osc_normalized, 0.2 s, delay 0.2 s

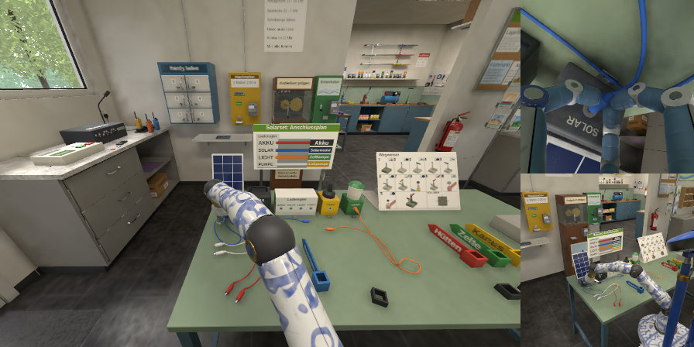R 677 301 795, 52 0 -86, -10 99 -6, 8, tips 0 -16 133, 9 7 131, -5 8 131. Base. Camera 32 151 1328, 90 -1 -45, -1 -100 0

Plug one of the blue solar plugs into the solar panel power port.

[0.026, -0.003, 0.008, -0.001, -0.036, -0.002, 1.00, 0.000, 0.007, -0.004, 0.000, 0.000, 0.000, 0.000, 0.000, 0.000, 0.000, 0.000, 0.000]
